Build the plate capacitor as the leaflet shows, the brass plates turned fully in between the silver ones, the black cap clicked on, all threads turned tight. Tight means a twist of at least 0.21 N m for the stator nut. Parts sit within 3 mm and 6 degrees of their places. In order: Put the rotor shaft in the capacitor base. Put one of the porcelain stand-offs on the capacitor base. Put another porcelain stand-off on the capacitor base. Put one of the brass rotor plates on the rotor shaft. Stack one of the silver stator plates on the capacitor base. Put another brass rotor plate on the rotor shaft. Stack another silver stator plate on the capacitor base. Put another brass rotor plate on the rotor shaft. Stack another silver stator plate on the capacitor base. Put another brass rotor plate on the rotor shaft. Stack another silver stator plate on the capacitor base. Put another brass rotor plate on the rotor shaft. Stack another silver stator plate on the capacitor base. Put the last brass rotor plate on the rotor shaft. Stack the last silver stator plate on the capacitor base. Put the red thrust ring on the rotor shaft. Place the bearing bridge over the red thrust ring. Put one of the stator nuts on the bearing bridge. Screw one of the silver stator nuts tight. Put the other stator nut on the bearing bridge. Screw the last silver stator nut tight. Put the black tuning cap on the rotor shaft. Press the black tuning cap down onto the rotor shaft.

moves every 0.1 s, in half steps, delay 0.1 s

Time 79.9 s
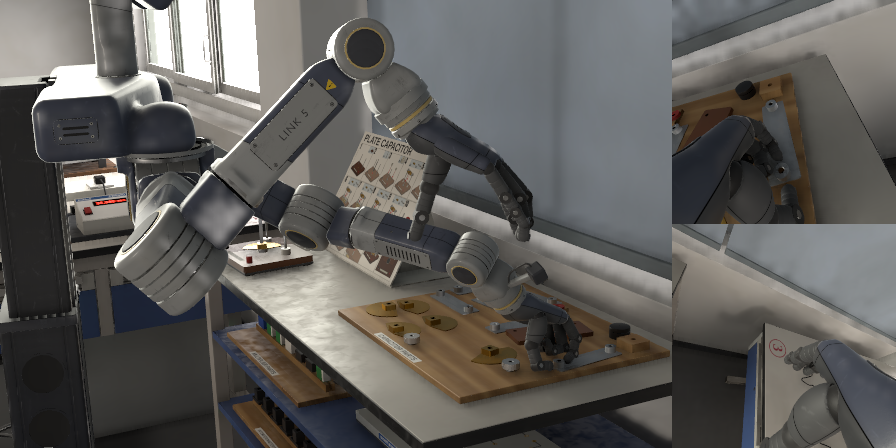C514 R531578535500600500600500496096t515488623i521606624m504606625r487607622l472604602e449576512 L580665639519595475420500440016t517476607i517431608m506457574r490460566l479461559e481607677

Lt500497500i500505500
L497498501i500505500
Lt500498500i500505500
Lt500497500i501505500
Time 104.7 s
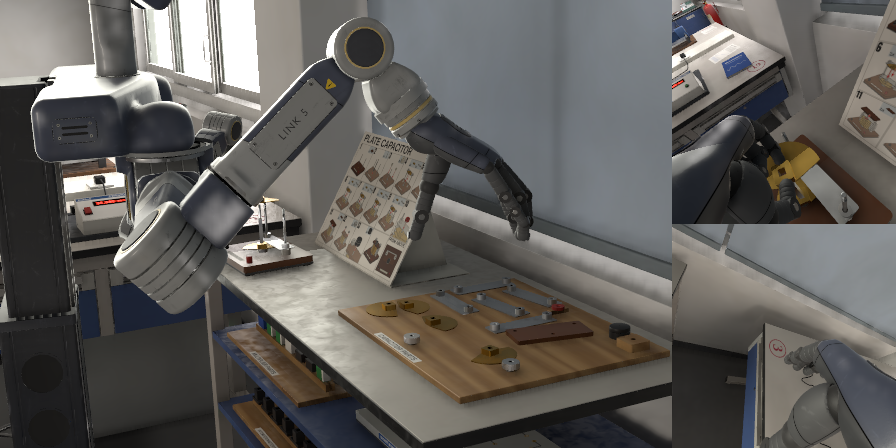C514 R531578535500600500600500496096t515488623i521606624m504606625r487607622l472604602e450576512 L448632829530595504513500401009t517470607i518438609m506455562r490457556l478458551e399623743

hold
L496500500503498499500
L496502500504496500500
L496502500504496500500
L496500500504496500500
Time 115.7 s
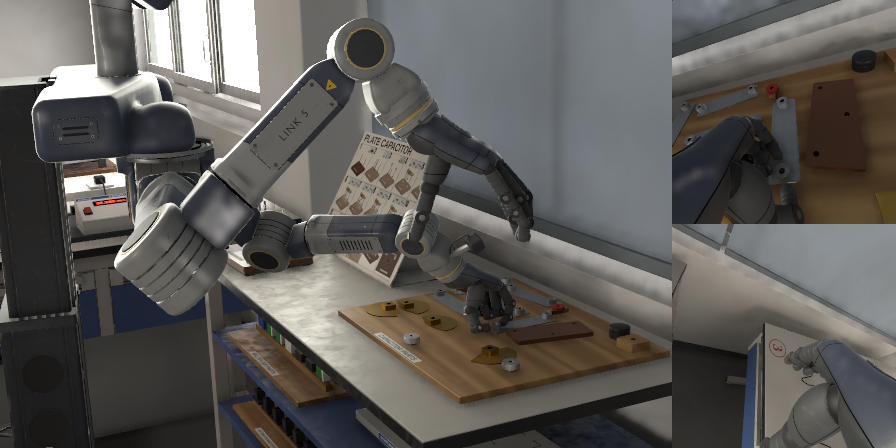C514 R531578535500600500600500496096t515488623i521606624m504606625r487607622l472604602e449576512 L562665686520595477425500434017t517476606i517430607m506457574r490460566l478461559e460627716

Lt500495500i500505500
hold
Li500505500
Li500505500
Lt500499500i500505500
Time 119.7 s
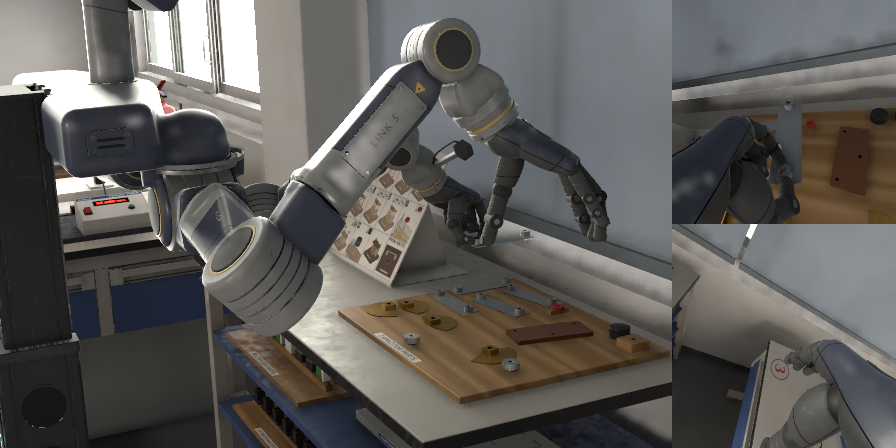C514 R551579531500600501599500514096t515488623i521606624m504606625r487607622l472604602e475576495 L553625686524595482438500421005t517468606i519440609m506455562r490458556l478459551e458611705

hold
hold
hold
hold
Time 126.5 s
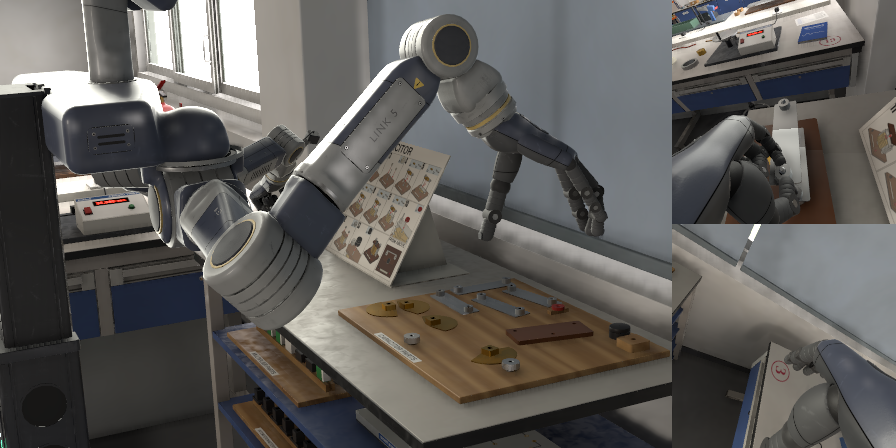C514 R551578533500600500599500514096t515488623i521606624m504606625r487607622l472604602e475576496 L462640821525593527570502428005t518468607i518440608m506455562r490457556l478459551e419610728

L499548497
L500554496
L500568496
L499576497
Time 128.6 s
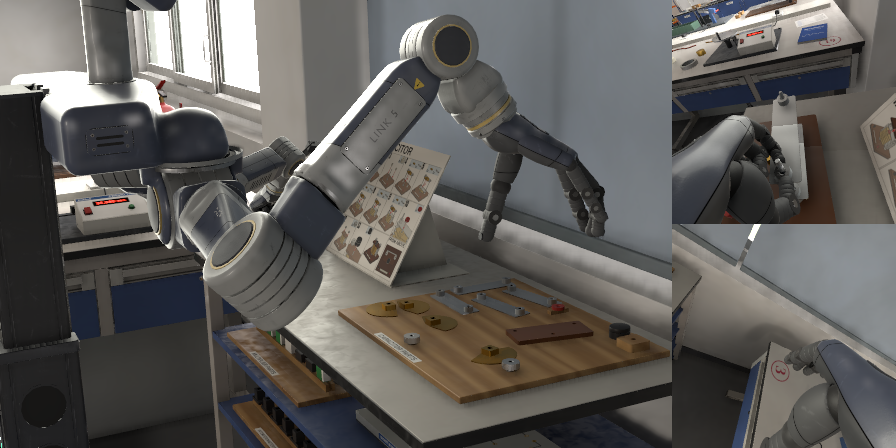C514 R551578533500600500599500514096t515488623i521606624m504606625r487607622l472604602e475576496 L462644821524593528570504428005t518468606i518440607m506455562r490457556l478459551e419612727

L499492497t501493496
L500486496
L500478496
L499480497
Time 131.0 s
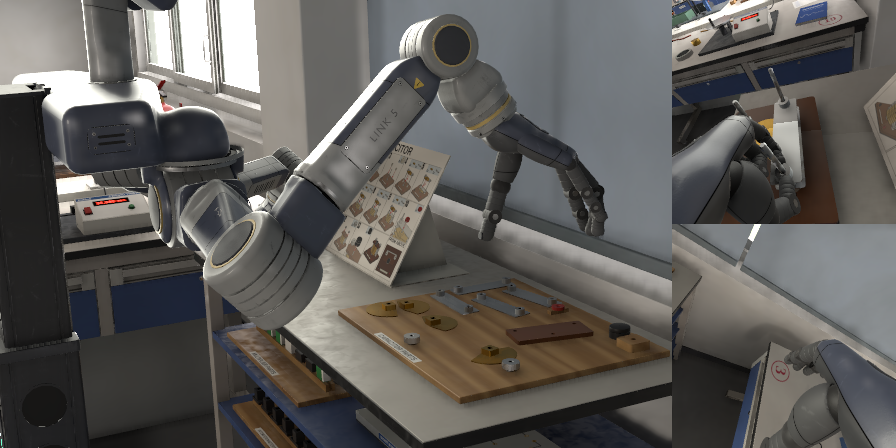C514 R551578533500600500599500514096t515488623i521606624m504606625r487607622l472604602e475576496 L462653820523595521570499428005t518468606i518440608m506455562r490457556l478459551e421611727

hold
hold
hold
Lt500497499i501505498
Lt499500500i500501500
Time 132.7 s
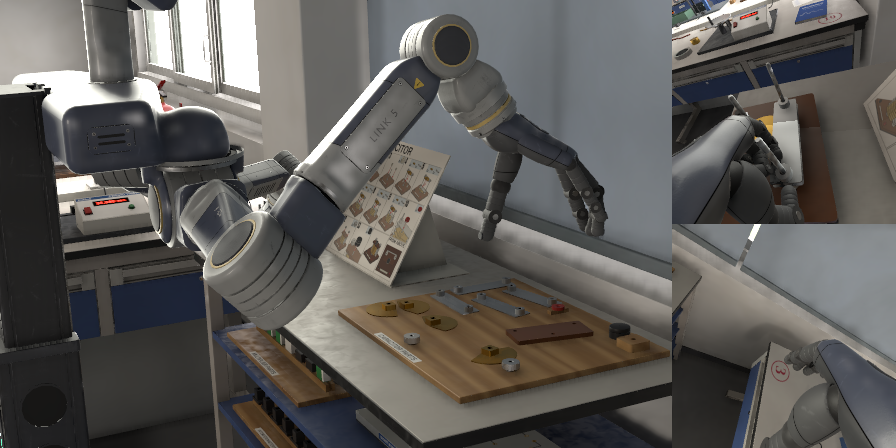C514 R551578533500600500599500514096t515488623i521606624m504606625r487607622l472604602e475576496 L462654820523595521570499428019t517477607i517430608m506456573r490459565l478460558e421611727

L497424501
L498402499l501500501
L506402485500504500500
L519422462500508500500e492490508
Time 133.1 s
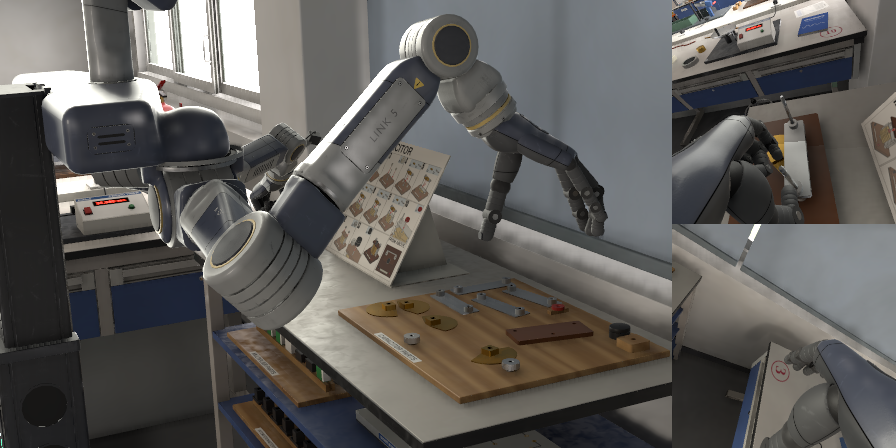C514 R551578533500600500599500514096t515488623i521606624m504606625r487607622l472604602e475576496 L462637820523595521570499428019t517477607i517430608m506456574r490460566l479461559e421607729

L533450438500516500500e488512497
L543476421500526500500e487534486
L550496410497530501500e488544477
L551506407497530501500e493542475
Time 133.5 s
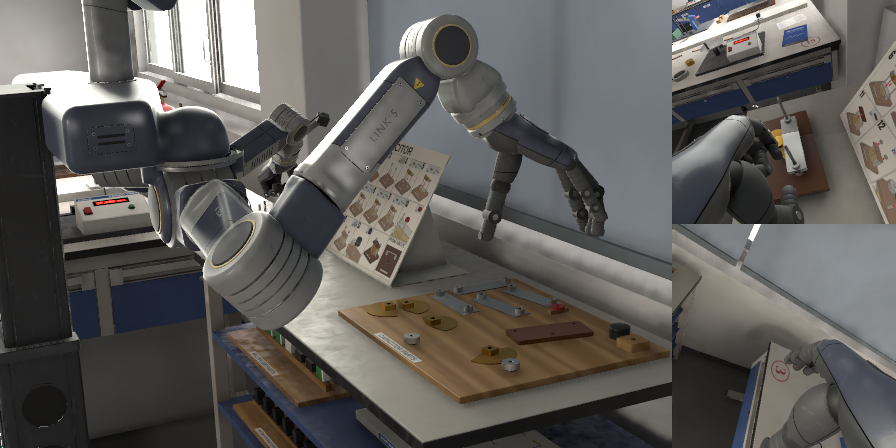C514 R551578533500600500599500514096t515488623i521606624m504606625r487607622l472604602e475576496 L470628806526595518558499419019t517477607i517430608m506456574r490460566l479461559e418610728

L554508406500530500500e496538474
L554508406500530500500e498534475
L554508406498530499500e503530477
L554508406498530499500e508528477
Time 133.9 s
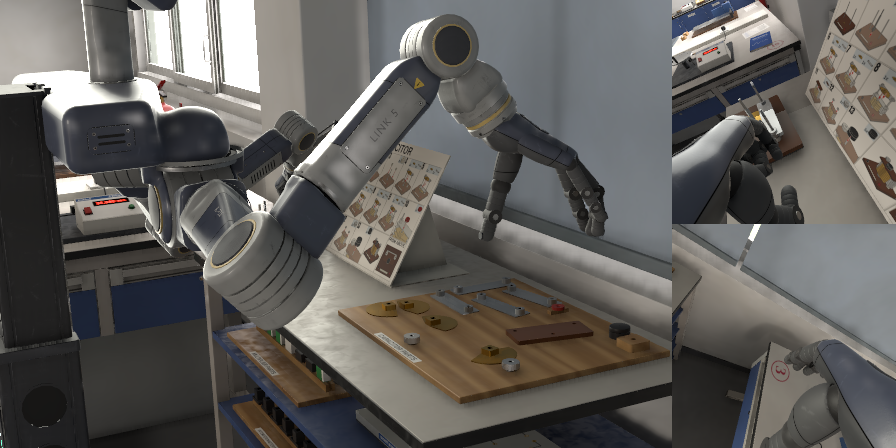C514 R551578533500600500599500514096t515488623i521606624m504606625r487607622l472604602e475576496 L482629785529595512539500408019t517477607i517430608m506456574r490460566l479461559e416619722

L554508406500528500500e509524480
L554508406500528500500e511520481
L551510407498530499500e512518481
L551510407498530499500e514516482
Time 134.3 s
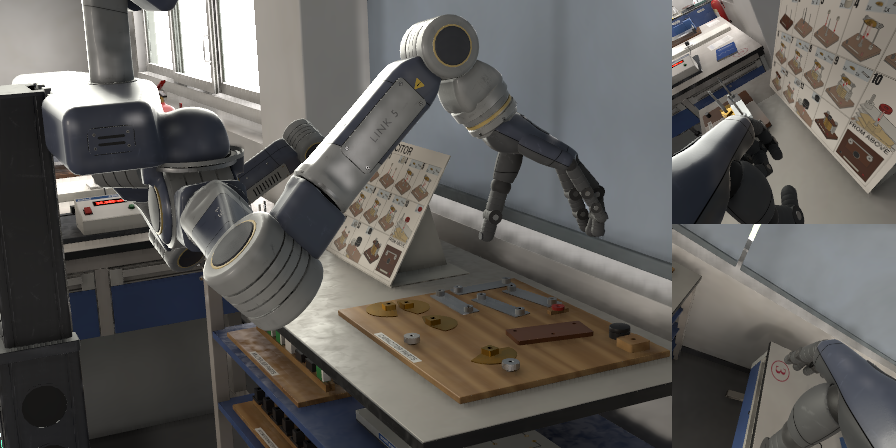C514 R551578533500600500599500514096t515488623i521606624m504606625r487607622l472604602e475576496 L494631764531595506518500402019t517477607i517430608m506456574r490460566l479461559e418624718

L553510407500528500500e518512484
L552510409500528500500e520510485
L550512409498528499500e522508485
L551512407498530499500
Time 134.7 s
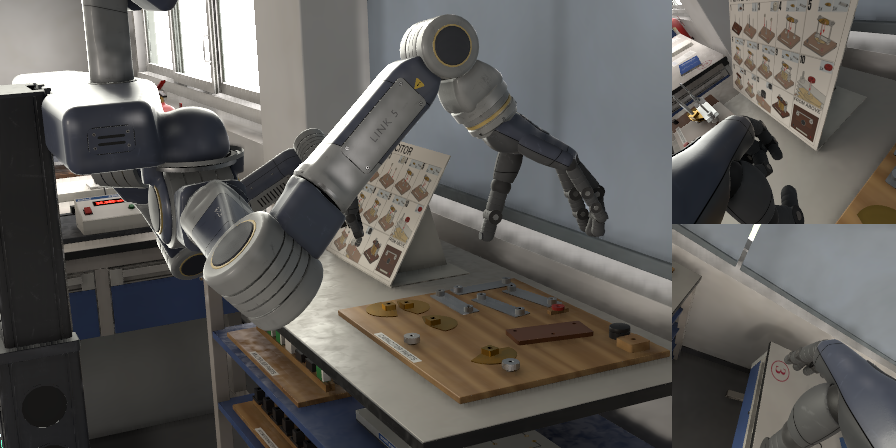C514 R551578533500600500599500514096t515488623i521606624m504606625r487607622l472604602e475576496 L505634743531595499496500400019t517477607i517430608m506456574r490460566l479461559e421627714

L553512407500530500500
L552514409500528500500
L550516409500528500500e529500489
L550516409500528500500e530496491
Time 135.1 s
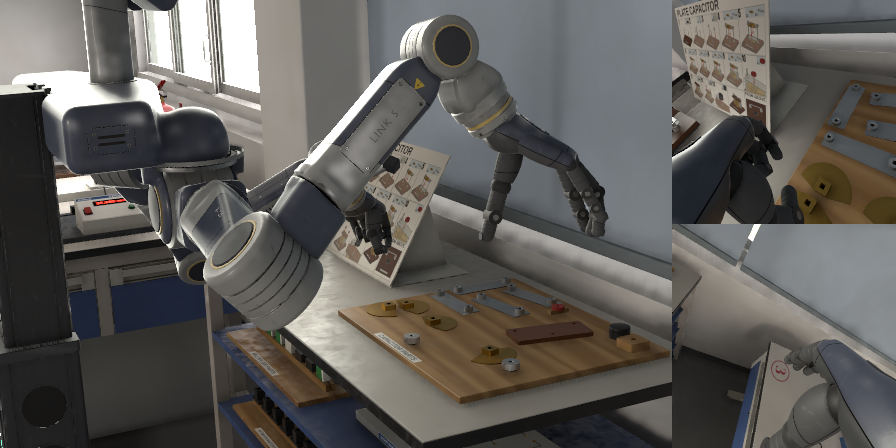C514 R551578533500600500599500514096t515488623i521606624m504606625r487607622l472604602e475576496 L517637722530595492475500403019t517477607i517430608m506456574r490460566l479461559e427629710

L551516411498528499500e533496488
L552518409498528499500e535498485
L550518409501528498500e538496484
L550520409501528498500e538494484
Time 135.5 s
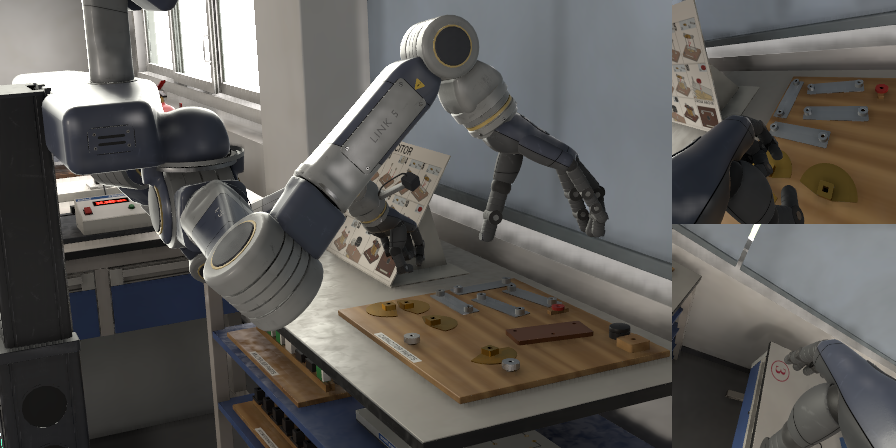C514 R551578533500600500599500514096t515488623i521606624m504606625r487607622l472604602e475576496 L529641701527595486455500411019t517477607i517430608m506456574r490460566l479461559e435628707

L551520411498528499500e540492483
L551520411498528499500e541490481
L550520410501530498500e542488479
L549520412501530498500e540486478
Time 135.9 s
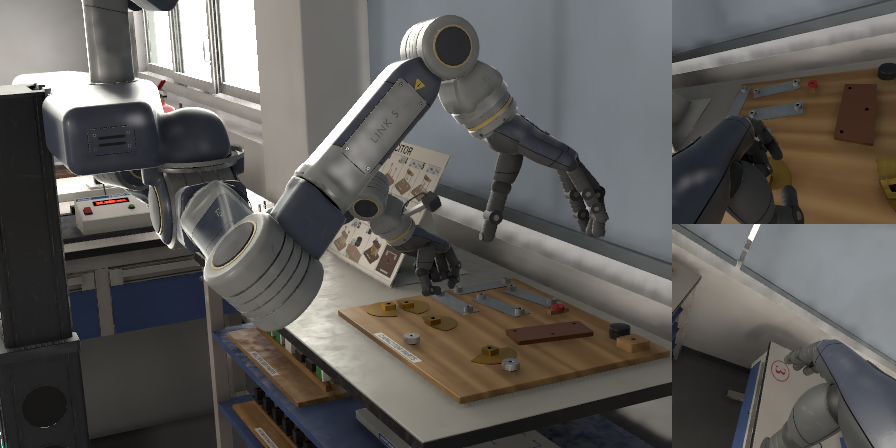C514 R551578533500600500599500514096t515488623i521606624m504606625r487607622l472604602e475576496 L540646681523595480437500423019t517477607i517430608m506456574r490460566l479461559e444626703

L545520421498530499500e538486477
L539524430498528499500e531490479
L531530444499520497500e525494478
L522540459
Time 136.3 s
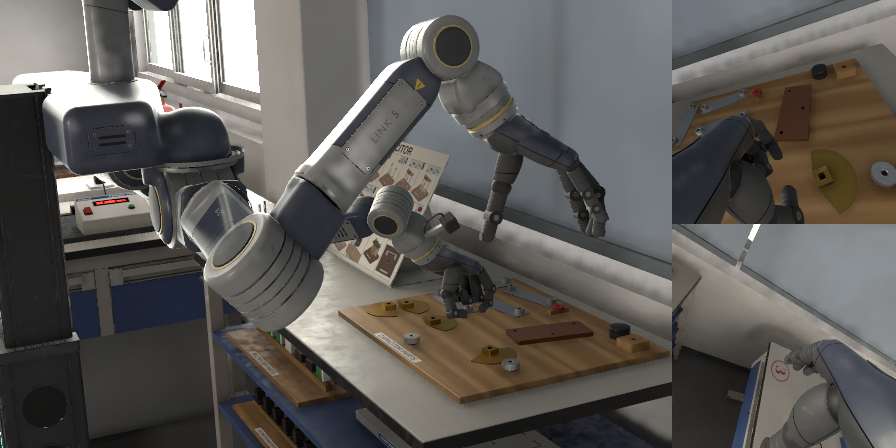C514 R551578533500600500599500514096t515488623i521606624m504606625r487607622l472604602e475576496 L550651664519595476422500438019t517477607i517430608m506456574r490460566l479461559e452623698

L512536477
L504518491
L498502499
hold
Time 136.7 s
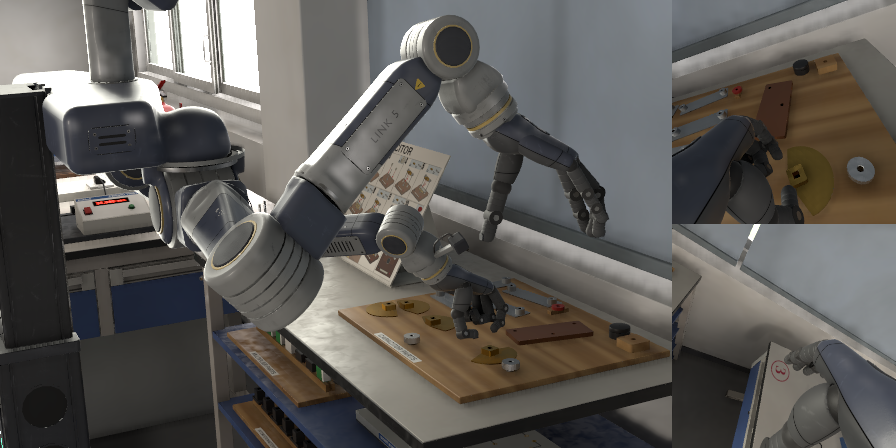C514 R551578533500600500599500514096t515488623i521606624m504606625r487607622l472604602e475576496 L553657659519595475420500439019t517477607i517430608m506456574r490460566l479461559e454624694

hold
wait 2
L497498503
hold
hold
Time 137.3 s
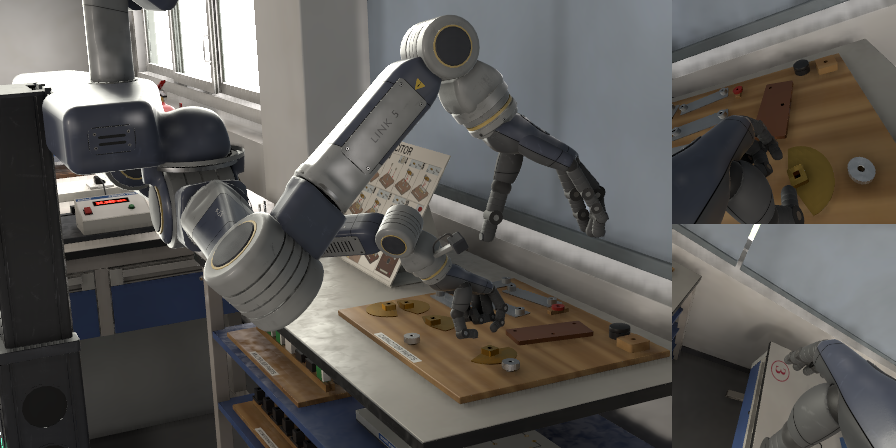C514 R551578533500600500599500514096t515488623i521606624m504606625r487607622l472604602e475576496 L553657659519595475421500439019t517477607i517430608m506456574r490460566l479461559e454624695

hold
L505512493
L511526485
L509534489
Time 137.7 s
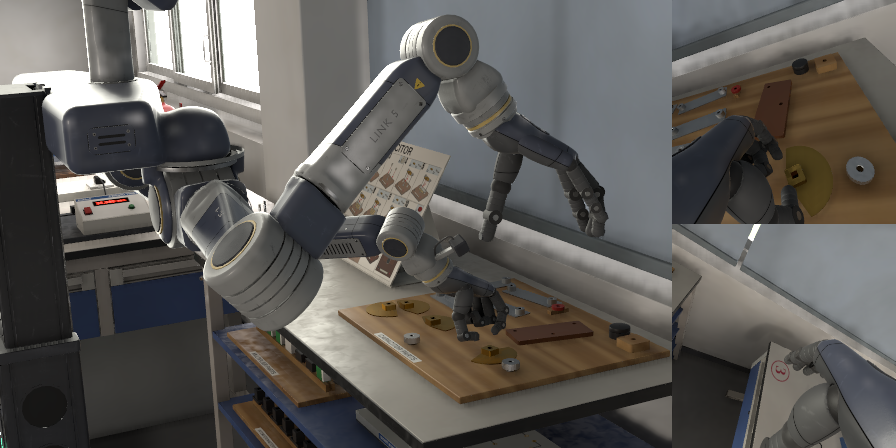C514 R551578533500600500599500514096t515488623i521606624m504606625r487607622l472604602e475576496 L554659658519595475420500439019t517477607i517430608m506456574r490460566l479461559e454624694

L502534494
L498520499
L497506501500500500500
hold
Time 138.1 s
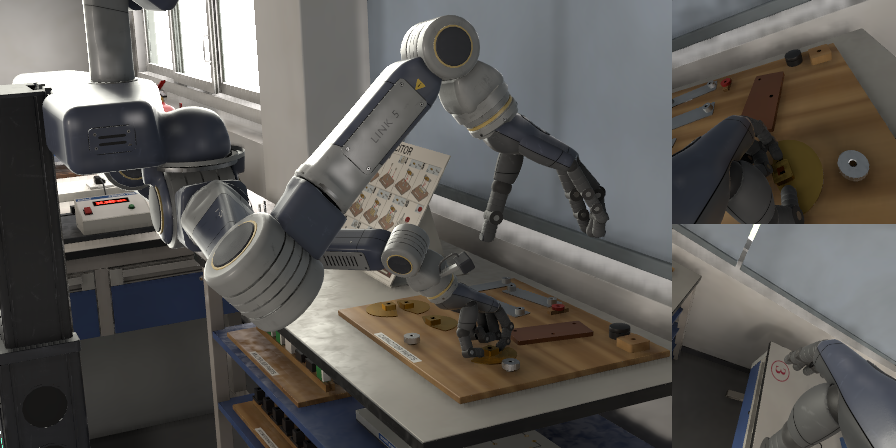C514 R551578533500600500599500514096t515488623i521606624m504606625r487607622l472604602e475576496 L555665657519595475421500439019t517477607i517430608m506456574r490460566l479461559e454625692

L497498501
Lt500495500i500505500
hold
Li501505500
Li501506500
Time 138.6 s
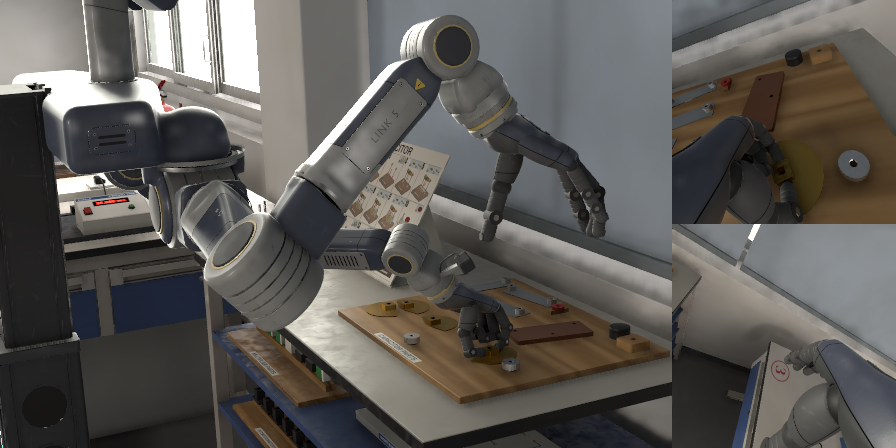C514 R551578533500600500599500514096t515488623i521606624m504606625r487607622l472604602e475576496 L555665657519595475421500439013t517473607i517434608m506456574r490460566l479461559e455625692

Lt501498500
Li500506499
Lt500500499i500502499
Lt500497497i501504497m500500499r500500498l500500499
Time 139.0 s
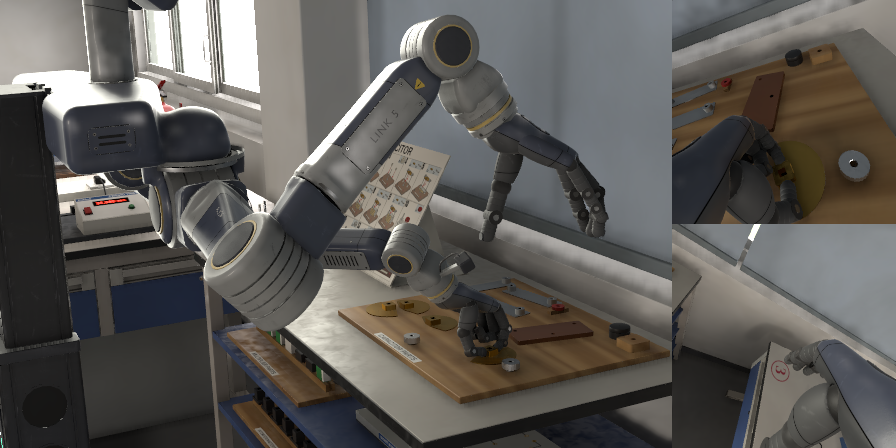C514 R551578533500600500599500514096t515488623i521606624m504606625r487607622l472604602e475576496 L555665657519595475421500439010t518472607i518438609m506456574r490460566l479461559e455625692

Lt500493496i501506496m500500497r500500497l500500497
Li501507496
Lt500493497i501509496m500500497r500500497l501500497
Lm500500497r500500497
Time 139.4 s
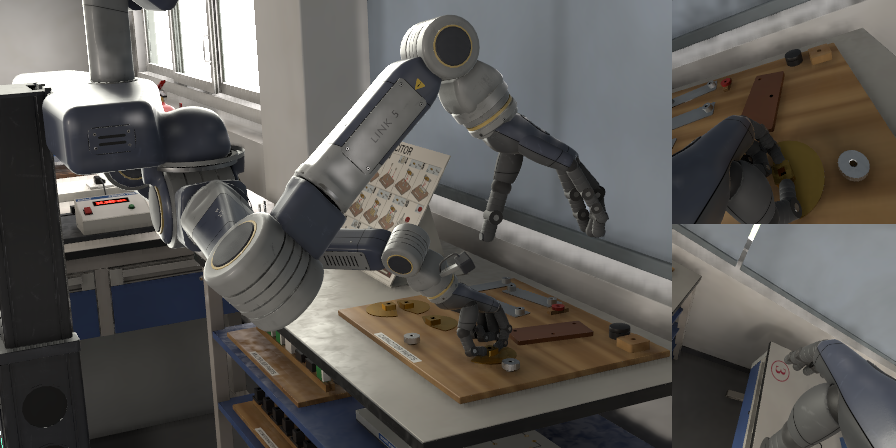C514 R551578533500600500599500514096t515488623i521606624m504606625r487607622l472604602e475576496 L555665657519595475421500439009t518470606i518438608m506456571r490460564l479461557e455625692

Lm500500497l501499498
Lm500500497r500500497l500500498
hold
L497494501t500494497m500500497r500499497l500500498
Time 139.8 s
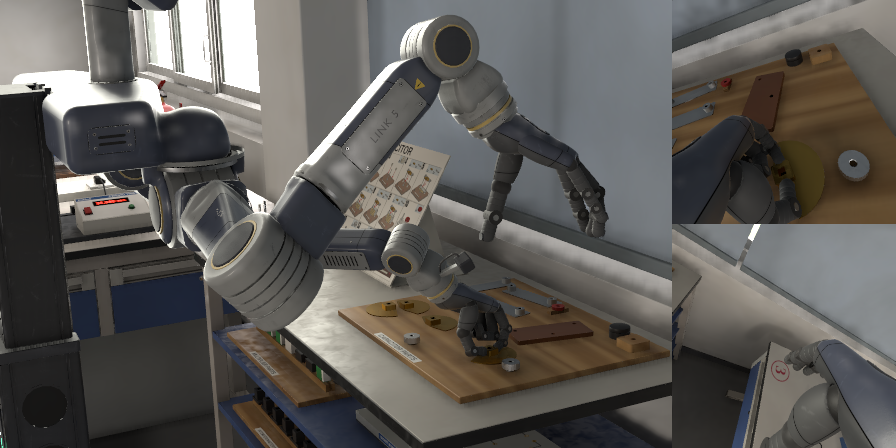C514 R551578533500600500599500514096t515488623i521606624m504606625r487607622l472604602e475576496 L555665657519595475421500439008t518470606i518437608m506456567r490460560l479460554e455625692

L497470501
L495442507i502510496m500500497r500499498l500499498e512482514
L479432528500498500500e499484528
L464434552500492500500m500499498r500499498l500499499
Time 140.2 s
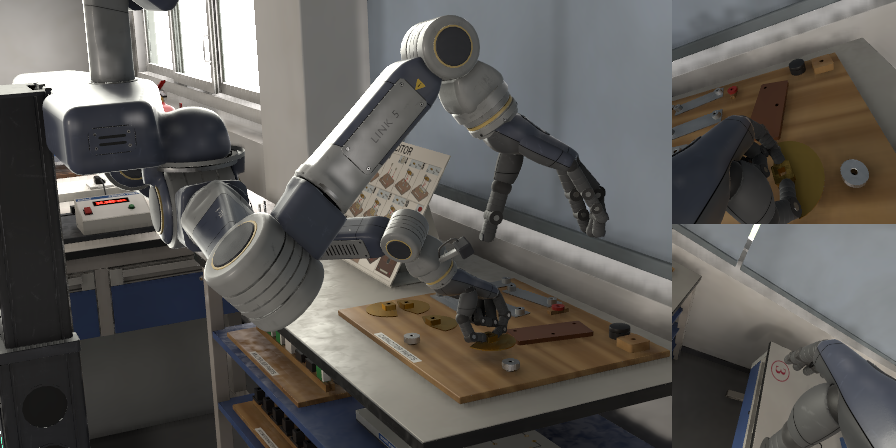C514 R551578533500600500599500514096t515488623i521606624m504606625r487607622l472604602e475576496 L554657658519595476421500439008t518470607i518438609m506456564r490459558l479460552e455623693

L456450566500482500500
L451468573500472500500
L446478579500470500500r499499499l500499500e464514524
L444478585500472500500e460512526
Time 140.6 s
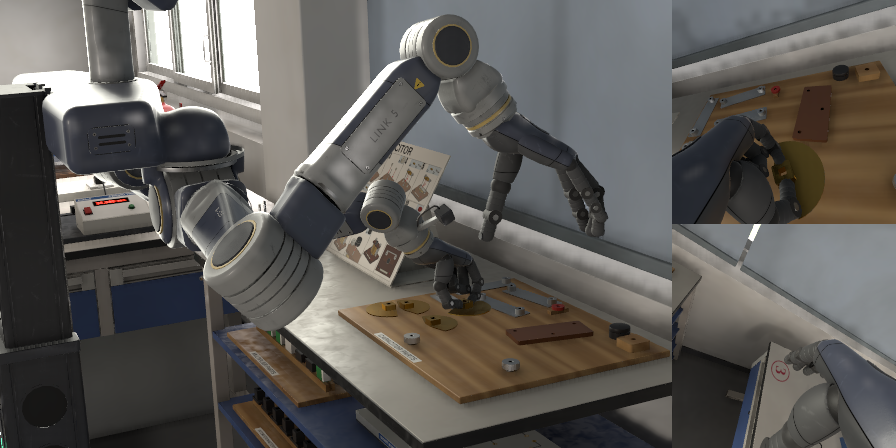C514 R551578533500600500599500514096t515488623i521606624m504606625r487607622l472604602e475576496 L545647673523595479431500428009t518470607i518438609m506455563r490458556l478459551e450624699

L442480588500472500500e457512523
L441480590500472500500e457512519
L441480590499472502500e458510517
L442480588499474502500e461508516
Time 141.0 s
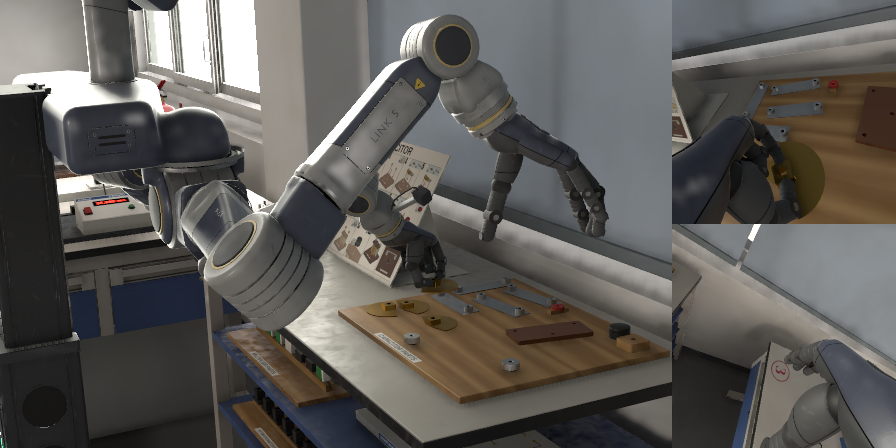C514 R551578533500600500599500514096t515488623i521606624m504606625r487607622l472604602e475576496 L533643692527595484448500415009t518470607i518438609m506455563r490457556l478458551e440628704

L440482588500474500500e461508516
L440482588500472500500e463506515
L442482588502472501500e466502514
L442482588502474501500e468500513
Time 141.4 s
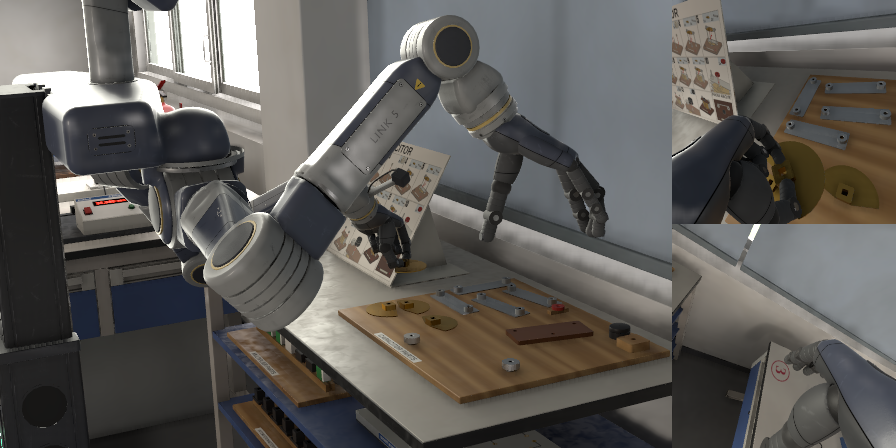C514 R551578533500600500599500514096t515488623i521606624m504606625r487607622l472604602e475576496 L521639711530595489466500406009t518470607i518438609m506455563r490457556l478458551e431630708

L440484588500474500500e468500513
L440484588500474500500
L442482588500474500500
L442484588500472500500
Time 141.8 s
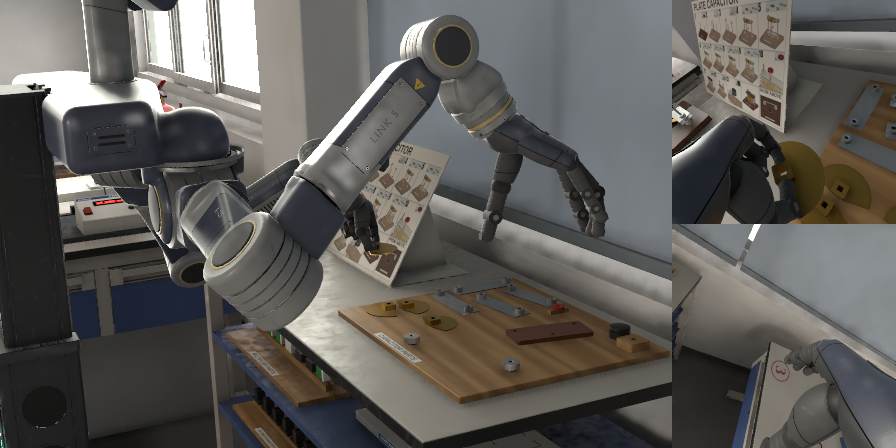C514 R551578533500600500599500514096t515488623i521606624m504606625r487607622l472604602e475576496 L509635731531595496485500401009t518470607i518438609m506455563r490457556l478458551e423630710

L442484588500472500500e478490516
L443486586500474500500e478486521
L440486588500474500500e481486518
L440486588500472500500e484486517
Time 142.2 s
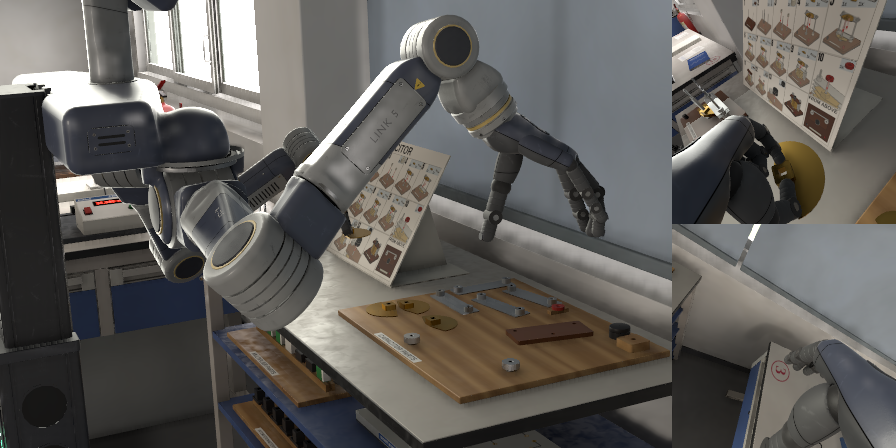C514 R551578533500600500599500514096t515488623i521606624m504606625r487607622l472604602e475576496 L497632751531595501506500400009t518470607i518438609m506455563r490457556l478458551e418628713

L442486588502472501500
L443490586502474501500
L443490586500474500500
L440490588500472500500e490476522
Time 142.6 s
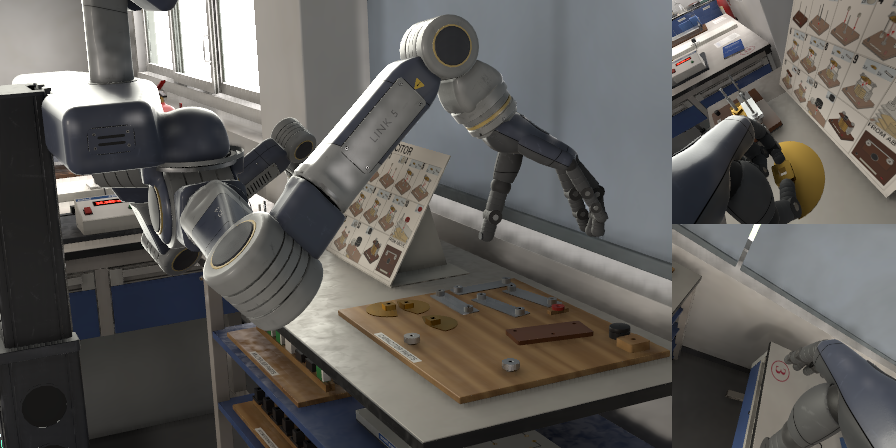C514 R551578533500600500599500514096t515488623i521606624m504606625r487607622l472604602e475576496 L484630771530595508526500403009t518470607i518438609m506455563r490457556l478458551e415626717

L440490588502472501500e490472524
L440492588502472501500e492472523
L443494586500474500500e499472523
L443492586500474500500e500470524
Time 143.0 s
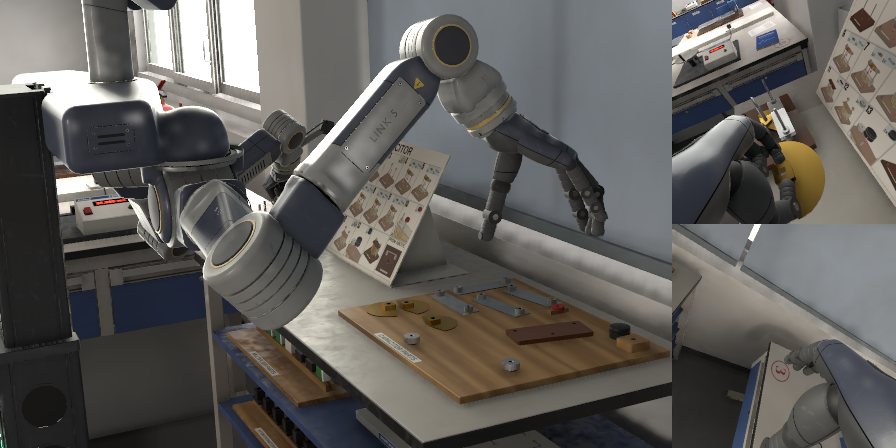C514 R551578533500600500599500514096t515488623i521606624m504606625r487607622l472604602e475576496 L472628790527595514546500411009t518470607i518438609m506455563r490457556l478458551e412620722

L443492586502472501500e502464525
L443492586503472499500
L444494585503472499500
L445496581500470500500
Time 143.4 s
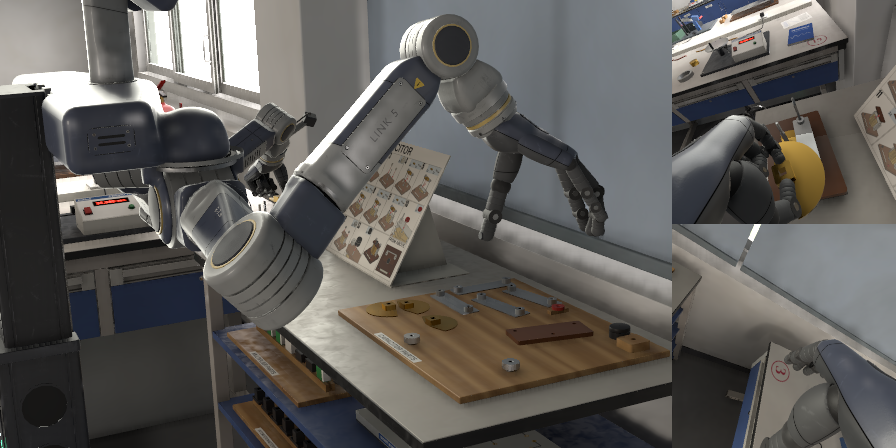C514 R551578533500600500599500514096t515488623i521606624m504606625r487607622l472604602e475576496 L459627810524595519563500422009t518470607i518438609m506455563r490457556l478458551e413612727

L453498573500472500500
L460504563502476501500
L468518549502486501500
L476528535
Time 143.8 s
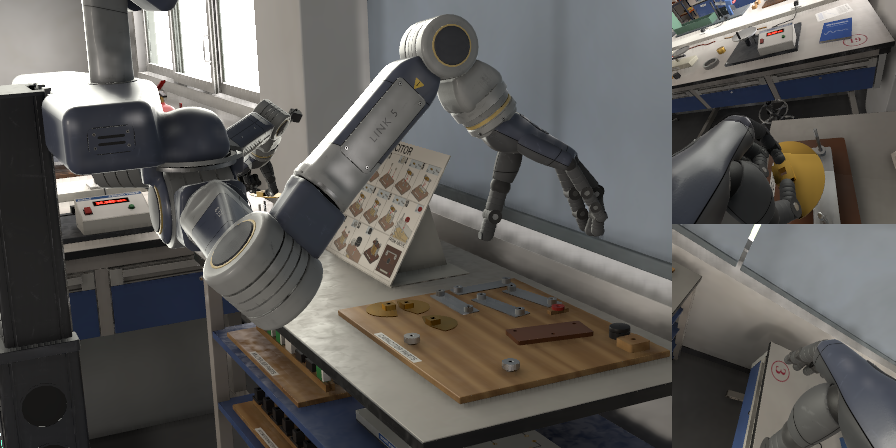C514 R551578533500600500599500514096t515488623i521606624m504606625r487607622l472604602e475576496 L449628826520595523577499436009t518470607i518438609m506455563r490457556l478458551e418601732

L488520517
L497504503
L499498497
Li502510494
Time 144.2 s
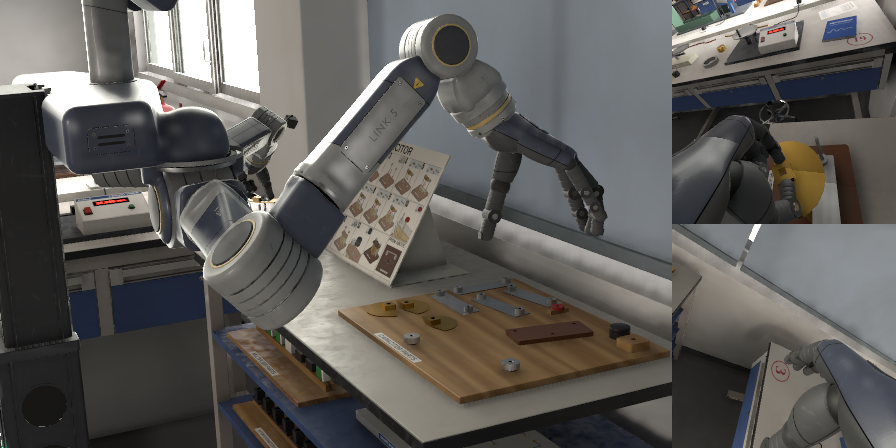C514 R550578534500600500599500514096t515488623i521606624m504606625r487607622l472604602e475576496 L447632830520595523577500436009t518470607i518438609m506455563r490457556l478458551e419599733

hold
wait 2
L499498497
hold
L499498497
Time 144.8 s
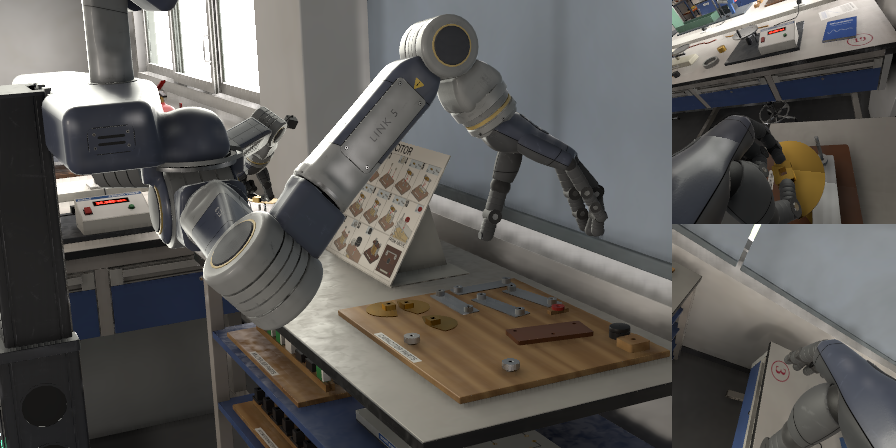C514 R551578533500600500599500514096t515488623i521606624m504606625r487607622l472604602e475576496 L447632830520595523577500436009t518470607i519438609m506455563r490457556l478458551e419599733

L499498497
hold
L499498497503498499500
L497500497
L497500497503498499500
hold
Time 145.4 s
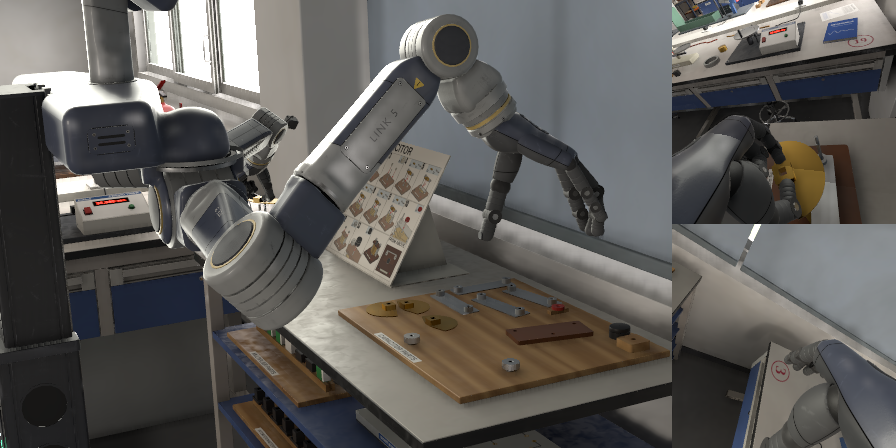C514 R551578533500600500599500514096t515488623i521606624m504606625r487607622l472604602e475576496 L447632829520595525578500437009t518470607i519438609m506455563r490457556l478458551e419600732

L497502497503500499500
L497508497
L498514499
L500516500
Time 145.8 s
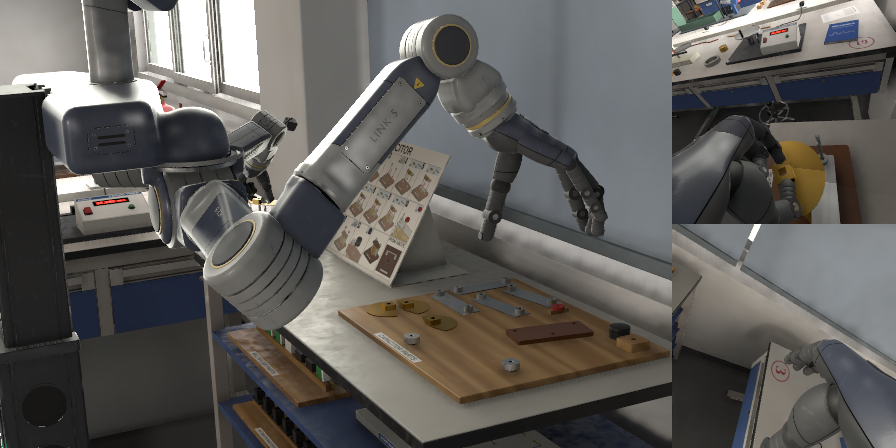C514 R551578533500600500599500514096t515488623i521606624m504606625r487607622l472604602e475576496 L447633829520594526578501437009t518470607i519438609m506455563r490457556l478458551e418602732

L499522497
L499528497
L498528499
L498522499
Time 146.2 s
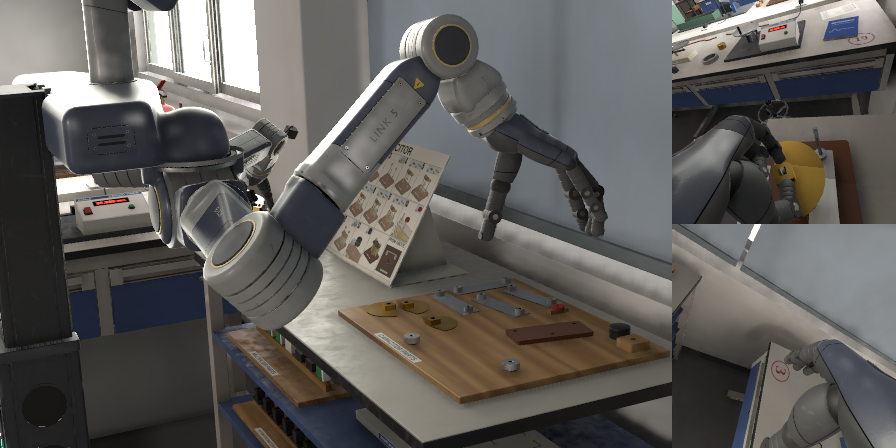C514 R551578533500600500599500514096t515488623i521606624m504606625r487607622l472604602e475576496 L447638829520594526578501437009t518470607i519438609m506455563r490457556l478458551e418603731

L496516498
L497512497
L499508497
hold
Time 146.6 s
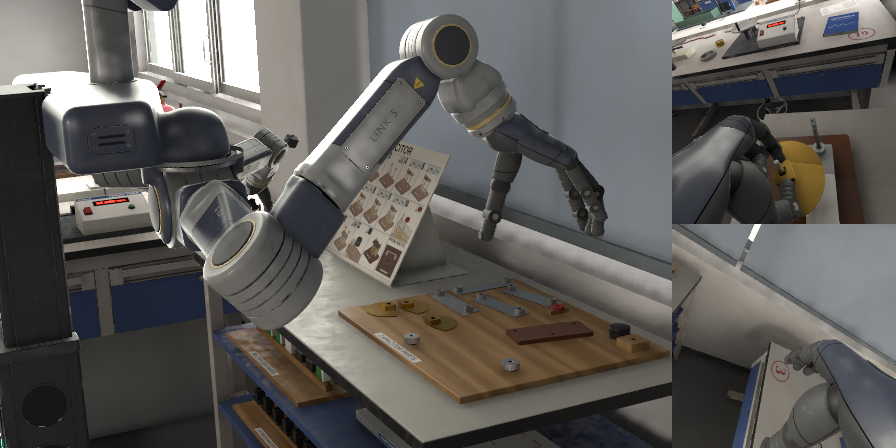C514 R551578533500600500599500514096t515488623i521606624m504606625r487607622l472604602e475576496 L447643829520594526578501437009t518470607i519438609m506455563r490457556l478458551e419605730

hold
hold
L496504498500506500500
L496512498500516500500e480512496
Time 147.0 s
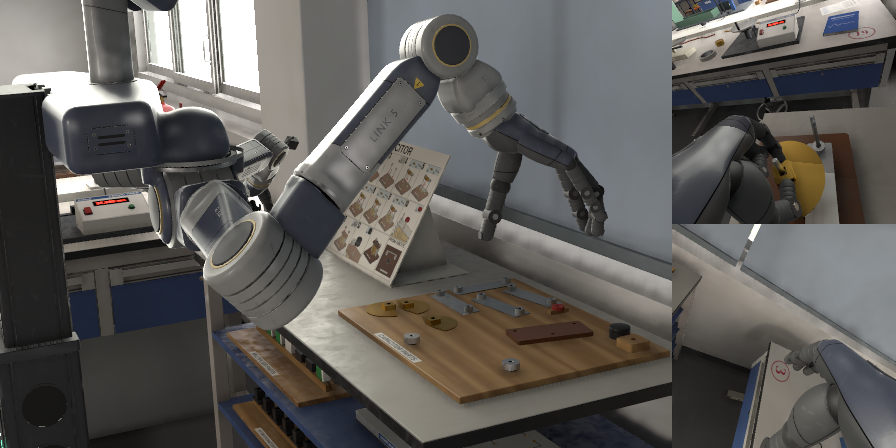C514 R551578533500600500599500514096t515488623i521606624m504606625r487607622l472604602e475576496 L448643829521594526577501437009t518470607i519438609m506455563r490457556l478458551e419605730

L496518498500526500500e472518494
L498518499500532500500
L498522499501534498500
L498522499501534498500
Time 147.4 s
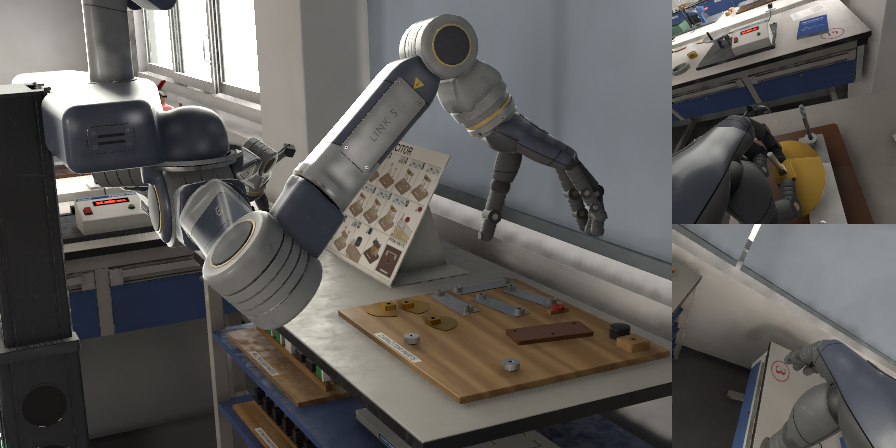C514 R550578533500600500599500514096t515488623i521606624m504606625r487607622l472604602e475576496 L447647829525594521563501422009t518470607i519438608m506455563r490457556l478458551e414609729

L498520499500534500500
L498516499500534500500
L498514499501528498500
L498512499501520498500
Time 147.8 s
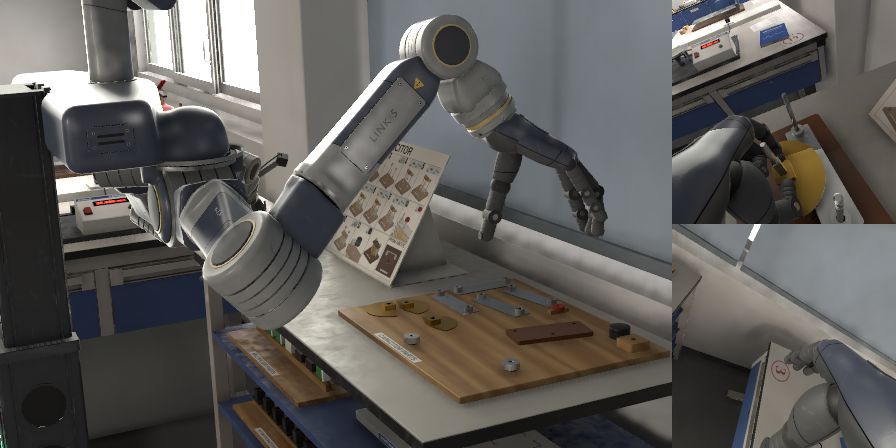C514 R551578533500600500599500514096t515488623i521606624m504606625r487607622l472604602e475576496 L447652829530594515542501409009t518470607i519438608m506455563r490457556l478458551e409613727

L498506499500510500500
hold
L499498497500490500500
L499500497500480500500
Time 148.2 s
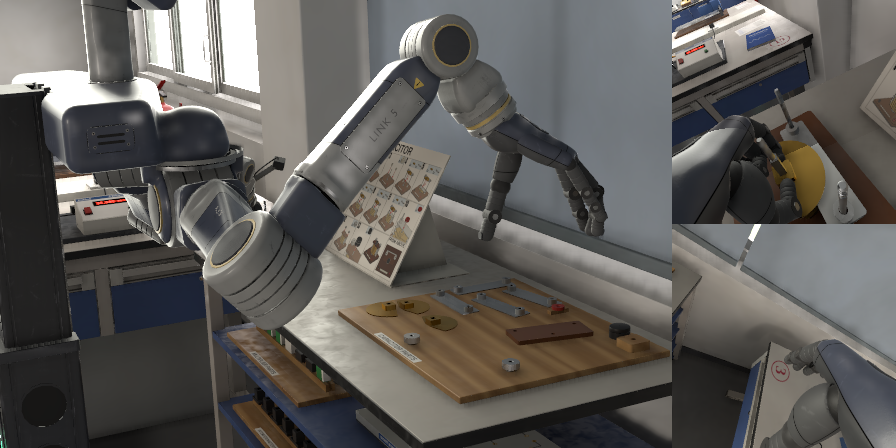C514 R551578533500600500599500514096t515488623i521606624m504606625r487607622l472604602e475576496 L447653829530594513536501407009t518470607i519438608m506455563r490457556l478458551e408613727

L499498497500486500500
hold
hold
hold
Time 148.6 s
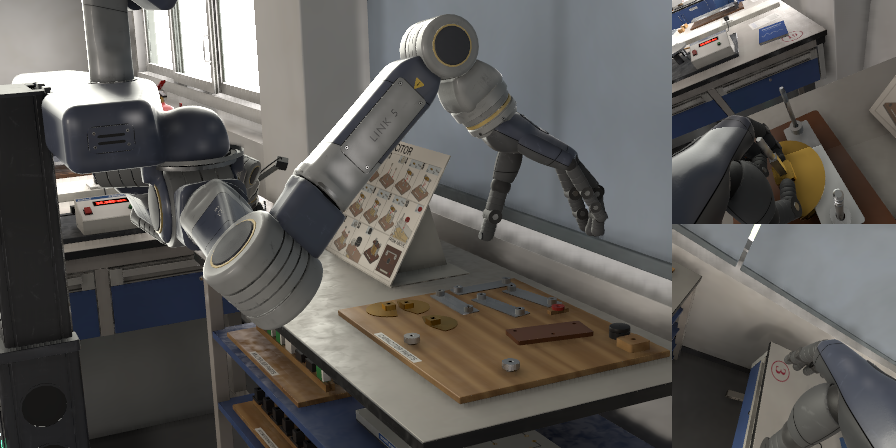C514 R551578533500600500599500514096t515488623i521606624m504606625r487607622l472604602e475576496 L447653829529594515544500410009t518470607i519438608m506455563r490457556l478458551e409613727

Lt499497499i500505498
Lt500499500i500501500
Lt500502500i500499500
Lt500504501i500497500
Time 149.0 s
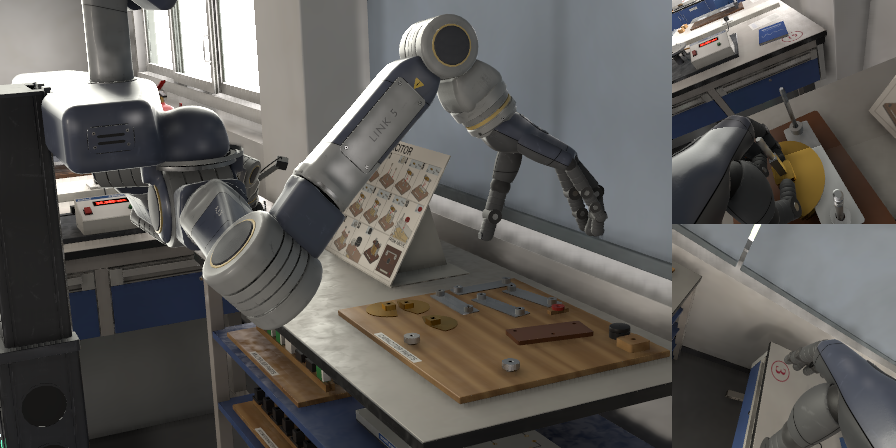C514 R551578533500600500599500514096t515488623i521606624m504606625r487607622l472604602e475576496 L448653829529594515544501410009t518470607i518437609m506455563r490457556l478458551e409613727

Lt500504499i500496499
Lt499505500i499494499m500501503r500501502l500501501
Lt499502499m500501506r501503503l501502505
Lr500502506l500501503
